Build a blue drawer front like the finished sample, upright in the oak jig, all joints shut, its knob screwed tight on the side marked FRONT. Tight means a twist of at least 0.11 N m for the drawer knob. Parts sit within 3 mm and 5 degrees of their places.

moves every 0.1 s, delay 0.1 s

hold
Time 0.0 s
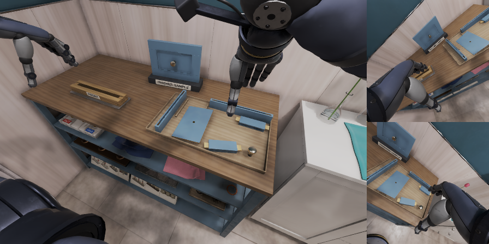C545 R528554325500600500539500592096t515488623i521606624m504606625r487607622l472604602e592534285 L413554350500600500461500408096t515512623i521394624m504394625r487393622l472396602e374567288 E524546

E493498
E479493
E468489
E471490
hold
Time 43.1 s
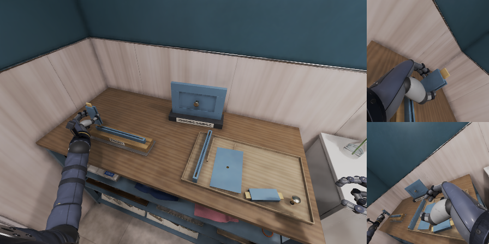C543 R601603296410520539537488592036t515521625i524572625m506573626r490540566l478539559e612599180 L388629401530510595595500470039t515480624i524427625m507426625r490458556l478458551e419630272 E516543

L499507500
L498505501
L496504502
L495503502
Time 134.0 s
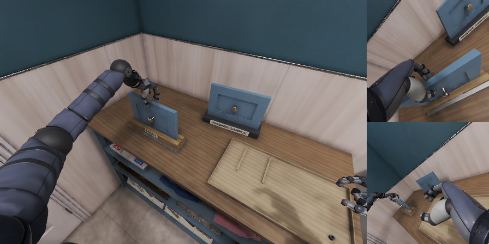C543 R601603296410519539537488592036t515521624i523572626m506572625r490540566l478539560e601614185 L460614407498600500445499417032t515477625i524430626m507430626r490458559l478460554e411585320 E516543

L500489500t500506500i500494500m500494500r500500502l500500502
L499479499t500502500i500497500m500498500r500500502l500500502
L496470494t500507500i500493500m500494500
L492466487r500500502
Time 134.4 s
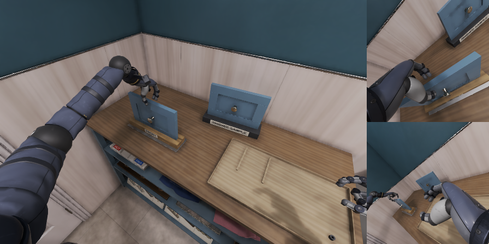C543 R601603296410519539537488592036t515521624i523572626m506572625r490540566l478539560e601614185 L460609407498600500445499417040t515481625i524425626m507425626r490459564l478461558e411583320 E516543

L485469477e477489491
L479475469499500500500
L477480466
L479482468
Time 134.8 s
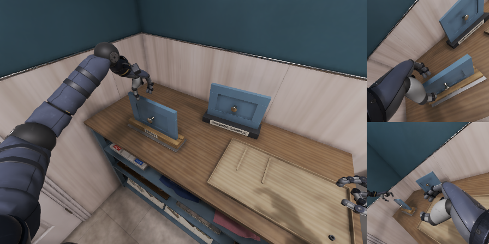C543 R601603296410519539537488592036t515521624i523572626m506572625r490540566l478539560e601614185 L454596398498600500445499417049t515485625i524421626m507421626r490459566l478461559e402579316 E516543

L484486475
L489490483
L495495491
hold
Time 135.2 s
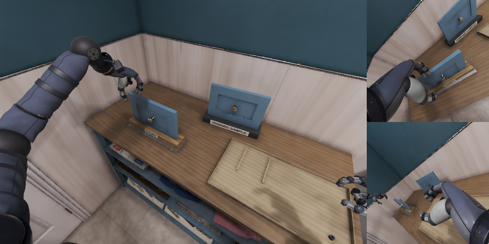C543 R601603296410519539537488592036t515521624i523572626m506572625r490540566l478539560e601614186 L447590387498600500445499417050t515486625i524421626m507421626r490459566l478461559e392577310 E516543

hold
hold
L500500500
hold
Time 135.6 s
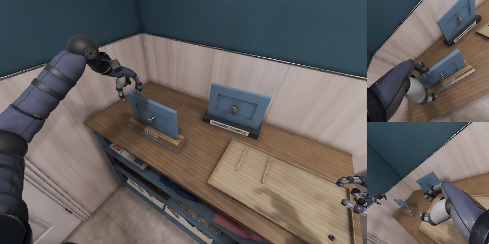C543 R601603296410519539537488592036t515521624i523572626m506572625r490540566l478539560e601614185 L447590386498600499445498417050t515486625i524421626m507421626r490459566l478461559e392577309 E516543

hold
hold
hold
hold
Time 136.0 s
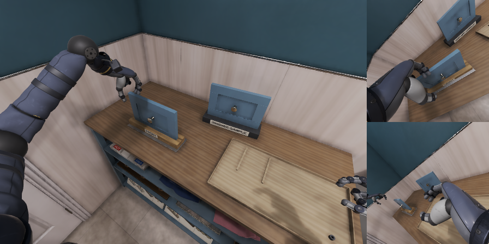C543 R601603296410519539537488592036t515521624i523572626m506572625r490540566l478539560e601614185 L447590386498600499445498417050t515486625i524421626m507421626r490459566l478461559e392577309 E516543

hold
hold
hold
hold
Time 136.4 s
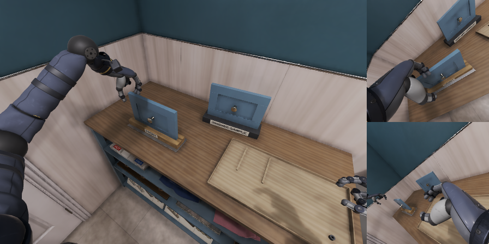C543 R601603296410519539537488592036t515521624i523572626m506572625r490540566l478539560e601614185 L447590386498600499445498417050t515486625i524421626m507421626r490459566l478461559e392577309 E516543

done
